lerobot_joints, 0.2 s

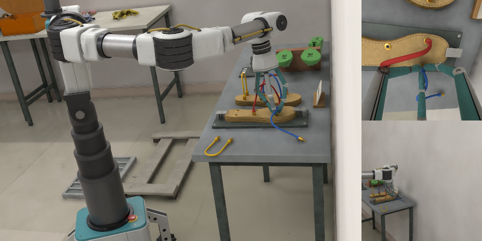R joints 91 45 -91 76 -100 84 -99, 653 -270 853, 10 -10 -99, 64 -75 14, 5, tips 0 -6 198, 8 6 199, -9 5 199. Torso joints 307. Base. Camera 232 -1623 1511, 7 91 -42, 98 -15 -16
{"j1.pos": 90.6, "j2.pos": 44.5, "j3.pos": -91.0, "j4.pos": 75.8, "j5.pos": -99.9, "j6.pos": 84.4, "j7.pos": -98.6, "grip.pos": 3, "thumb_x.pos": 0.0, "thumb_y.pos": -6.0, "thumb_z.pos": 198.3, "index_x.pos": 8.3, "index_y.pos": 6.0, "index_z.pos": 199.3, "middle_x.pos": -9.1, "middle_y.pos": 5.4, "middle_z.pos": 199.4, "t1.pos": 307.2, "forward.pos": 0.0, "left.pos": 0.0, "turn_left.pos": 0.0}

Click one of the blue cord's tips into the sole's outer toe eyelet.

{"j1.pos": 90.0, "j2.pos": 44.4, "j3.pos": -91.3, "j4.pos": 75.4, "j5.pos": -100.1, "j6.pos": 83.8, "j7.pos": -98.8, "grip.pos": 7, "thumb_x.pos": 0.0, "thumb_y.pos": 9.0, "thumb_z.pos": 192.8, "index_x.pos": -12.2, "index_y.pos": -7.0, "index_z.pos": 189.8, "middle_x.pos": 12.4, "middle_y.pos": -7.0, "middle_z.pos": 189.9, "t1.pos": 306.7, "forward.pos": 0.1, "left.pos": -0.1, "turn_left.pos": 0.0}
